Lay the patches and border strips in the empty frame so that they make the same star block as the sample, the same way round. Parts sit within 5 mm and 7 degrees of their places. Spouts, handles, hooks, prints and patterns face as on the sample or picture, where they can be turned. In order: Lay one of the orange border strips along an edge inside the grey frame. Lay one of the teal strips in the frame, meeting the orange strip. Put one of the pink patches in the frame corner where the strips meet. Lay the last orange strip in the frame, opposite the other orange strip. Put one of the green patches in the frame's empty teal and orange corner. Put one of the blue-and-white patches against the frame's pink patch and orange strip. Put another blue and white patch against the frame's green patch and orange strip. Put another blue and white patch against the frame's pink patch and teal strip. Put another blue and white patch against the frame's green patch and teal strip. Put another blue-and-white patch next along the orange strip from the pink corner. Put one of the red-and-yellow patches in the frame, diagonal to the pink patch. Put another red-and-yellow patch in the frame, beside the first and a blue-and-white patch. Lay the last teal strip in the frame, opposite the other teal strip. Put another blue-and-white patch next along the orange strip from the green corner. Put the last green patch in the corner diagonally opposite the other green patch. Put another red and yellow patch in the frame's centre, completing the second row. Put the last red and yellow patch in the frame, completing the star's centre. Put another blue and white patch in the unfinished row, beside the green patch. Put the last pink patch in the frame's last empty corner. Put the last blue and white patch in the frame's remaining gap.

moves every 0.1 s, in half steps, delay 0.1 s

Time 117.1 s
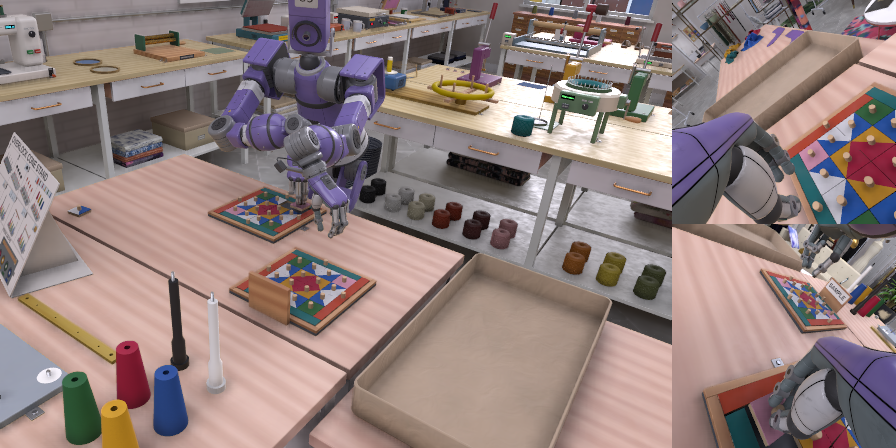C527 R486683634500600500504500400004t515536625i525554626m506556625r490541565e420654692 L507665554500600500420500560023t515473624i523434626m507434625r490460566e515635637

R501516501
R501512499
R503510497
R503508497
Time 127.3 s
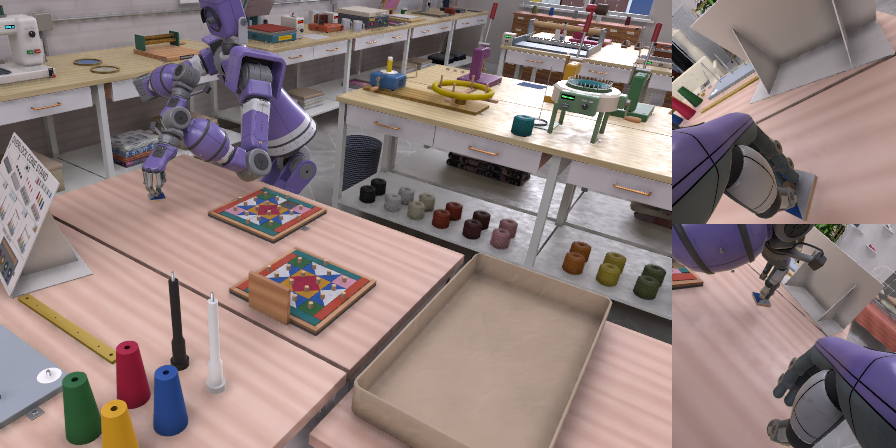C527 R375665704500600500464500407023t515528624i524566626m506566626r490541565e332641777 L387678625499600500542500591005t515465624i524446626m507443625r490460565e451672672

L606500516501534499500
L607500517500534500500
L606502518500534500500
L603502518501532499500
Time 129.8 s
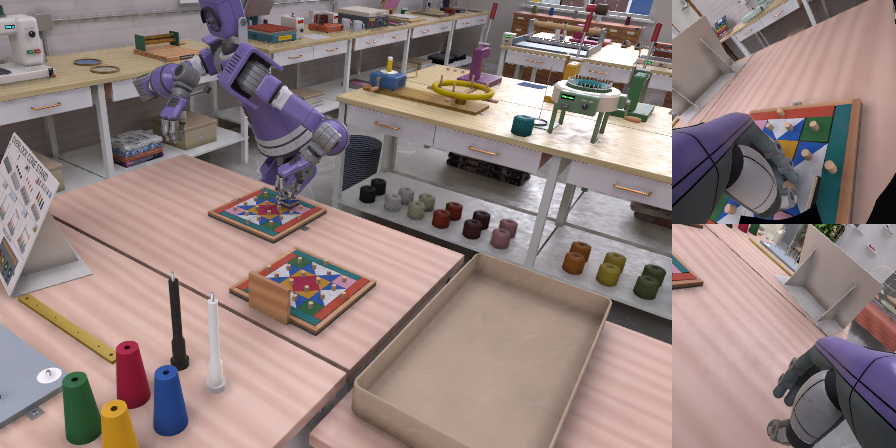C527 R375665704500600500464500407023t515528624i524566626m506566626r490541565e332641777 L477683641501600500599499516005t515465624i524446626m507443625r490460565e506654711

L499516501
L499514501
L500510500
L500508500
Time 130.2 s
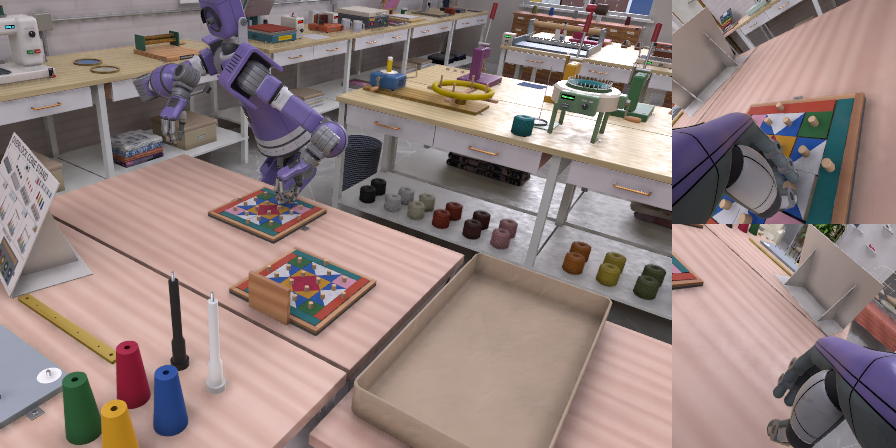C527 R375665704500600500464500407023t515528624i524566626m506566626r490541565e332641777 L477686641501600498598499519005t515465624i524446626m507443625r490460565e506655713

L500506500
L500504500
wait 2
Rt500497501i500502500m500503500 Lt501499500
Rt500492501i500508500m500509500 L500500500i500501500
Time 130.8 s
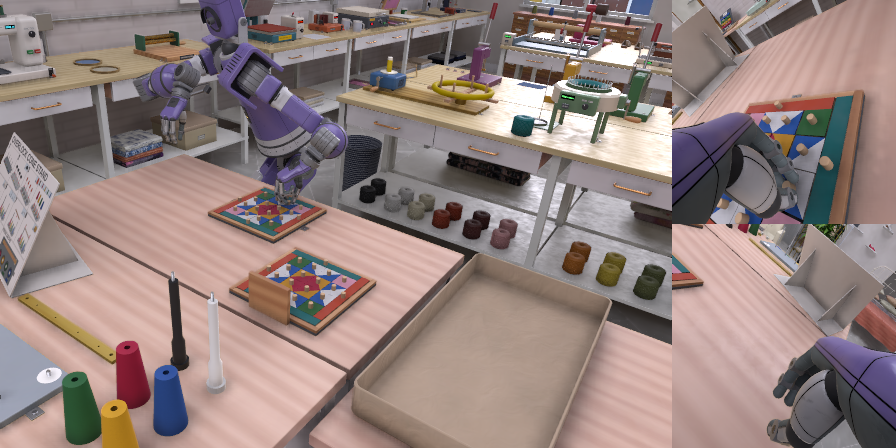C527 R375665704500600500464500407023t515528624i524566626m506566626r490541565e332641777 L477687641501600498598499519005t514465624i524446626m507444625r490460565e506655713

Rt500487500i500513499m500514499 Lt500501500i500499500m500499500
Rt500483500i500516500m500516500 L500498500t500501500i500498500m500498500
Rt500482500i500517500m500517500 L500496500t500502500i500497500m500497500
Rt501485500i500514500m500514500 L500492500t500503500i500497500m500497500
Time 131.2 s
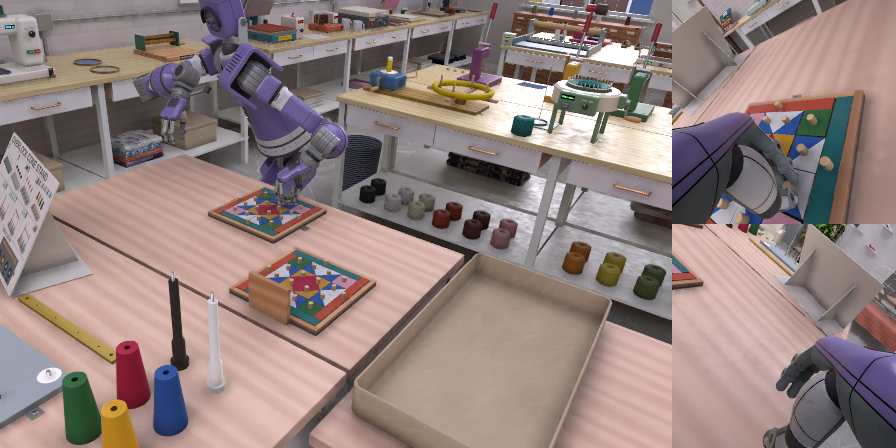C527 R375665704500600500464500407055t514512625i524582626m506582625r490541565e332641777 L477687641501600498598499519007t515466624i524445626m507442625r490460565e506655713

L500482500t500506500i500491500m500494500
L501472499500498500500t500510500i500487500m500490500r500500501
L507464496500494500500t500514500i500484500m500486500
L516464493500488500500t500517500i500483500m500483501
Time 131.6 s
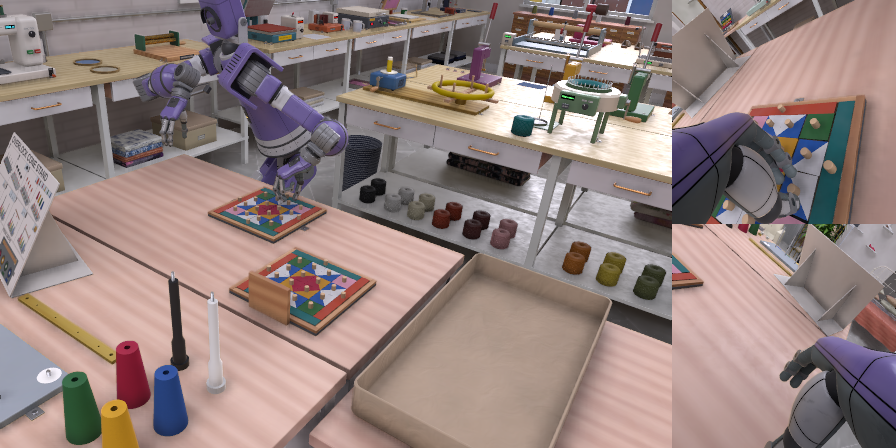C527 R375665704500600500464500407078t515500625i524593625m507593625r490541565e332641777 L477681640501600498598499520030t514476625i524431626m507431625r490460565e507653712

L530468490500478500500t501518500i500482500m500482501
L540474486500468500500t501518500i500482500m499482500
L548482483500462500500i499487500m499487500
L550486482500462500500
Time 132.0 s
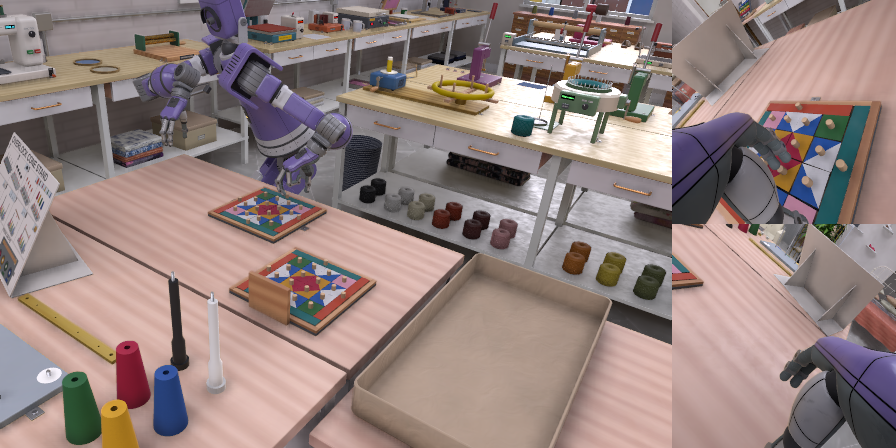C527 R375665704500600500464500407078t515500625i524593625m507593625r490541565e332641777 L484676638501600499593499537070t515496625i524411626m506411626r490460566e508651713

L550486482500462500500
L548486480500462500500
L550488482500460500500
L550488482499462501500
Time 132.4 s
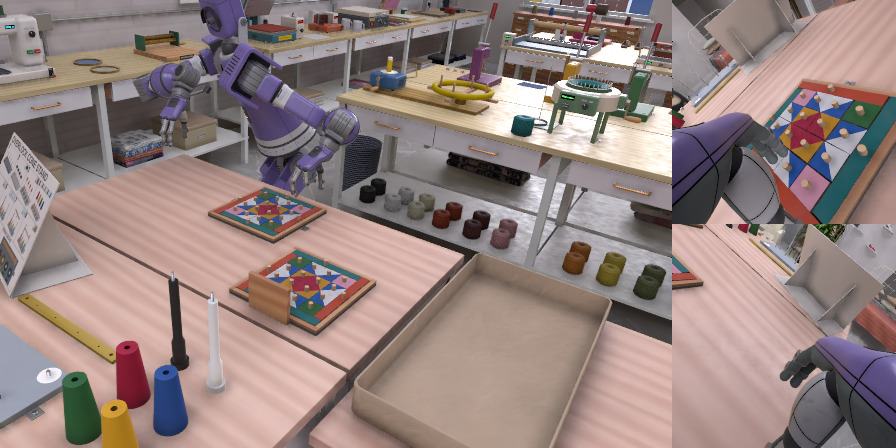C527 R375665704500600500464500407078t515500625i524593625m507593625r490541565e332641777 L495673634501600500577499564078t515500625i523407626m506407626r490460566e509649715

L550486482499462501500
L550486482500460500500
L550486482500460500500
L548488483500462500500
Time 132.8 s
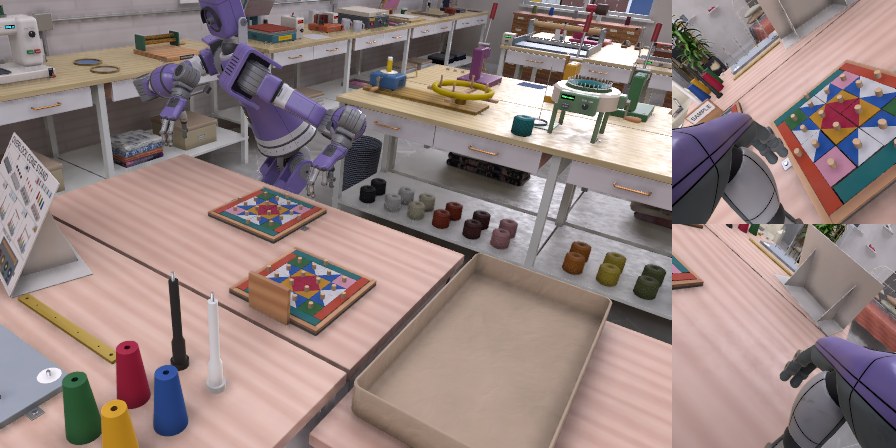C527 R375665704500600500464500407078t515500625i524593625m507593625r490541565e332641777 L506670630500600500556500583078t515500625i523407626m506407626r490460566e510648716

L548486480500462500500
L550486482499462499500
L547486482499462499500
L548488483500462500500
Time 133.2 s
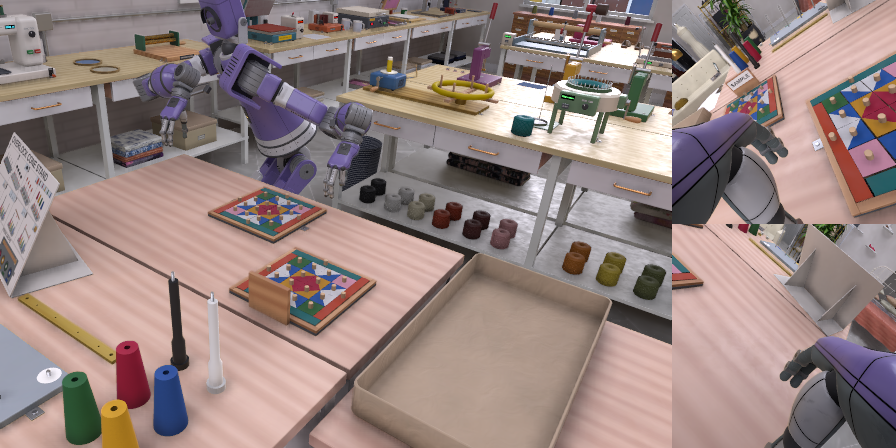C527 R375665704500600500464500407078t515500625i524593625m507593625r490541565e332641777 L515667627500600500534500594078t515500625i523407626m506407626r490460566e511645715

L541488484500468500500
L535490487500474500500
L524494490500480500500
L516496493500488500500
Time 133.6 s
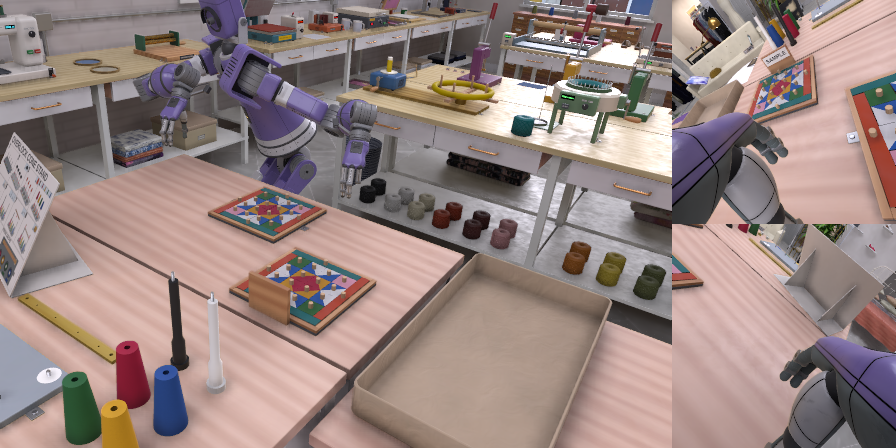C527 R375665704500600500464500407078t515500625i524593625m507593625r490541565e332641777 L523665623500600500512500599078t515500625i523407626m506407626r490460566e512643714

L506498497499494499500
hold
L500500500500500500500
L500500500
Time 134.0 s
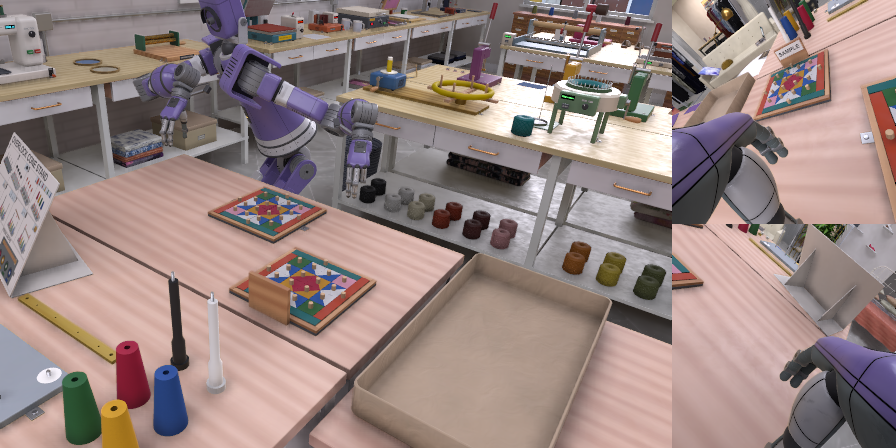C527 R375665704500600500464500407078t515500625i524593625m507593625r490541565e332641777 L524665623500600499508501600078t515500625i523407626m506407626r490460566e512643714

hold
hold
hold
hold
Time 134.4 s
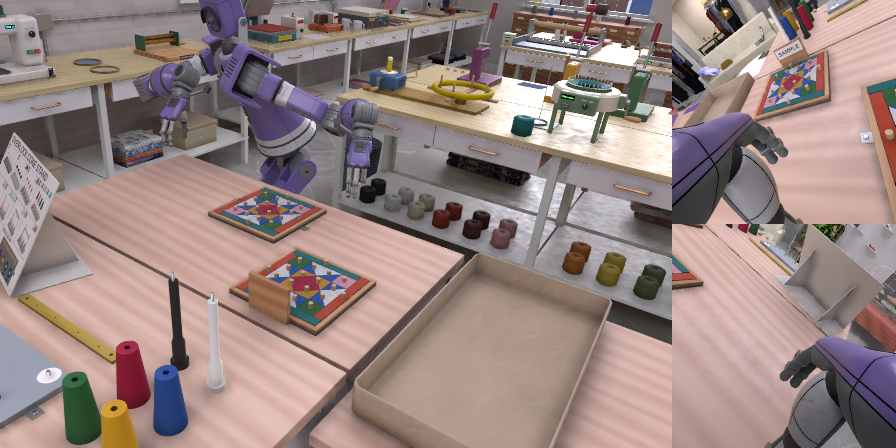C527 R375665704500600500464500407078t515500625i524593625m507593625r490541565e332641777 L525665623500600500508500600078t515500625i523407626m506407626r490460566e512643714

hold
hold
hold
hold
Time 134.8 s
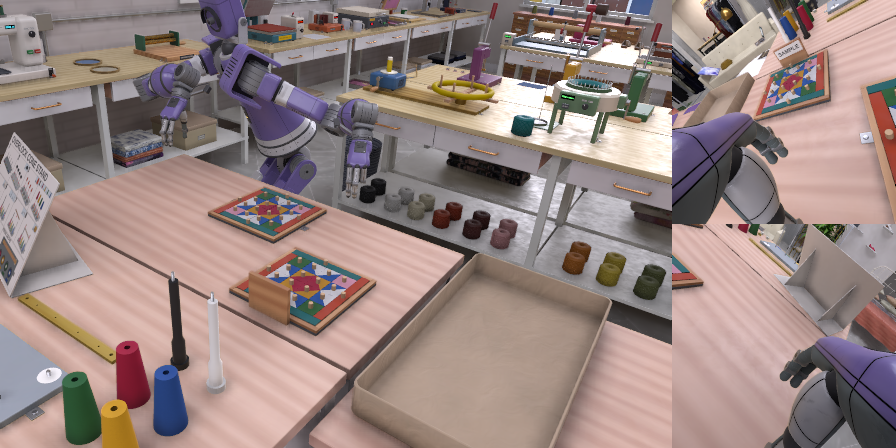C527 R375665704500600500464500407078t515500625i524593625m507593625r490541565e332641777 L525665623500600500508500600078t515500625i523407626m506407626r490460566e512643714

done
